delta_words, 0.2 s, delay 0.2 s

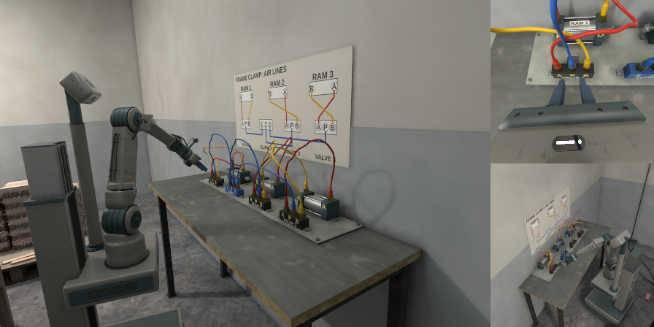R -245 317 1498, 56 71 42, 59 1 -81, 28. Base. Camera 429, -1 20 98, 100 4 0

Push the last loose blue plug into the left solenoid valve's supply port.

R left 70 up 35 near 52 tipaway 0 B500500500
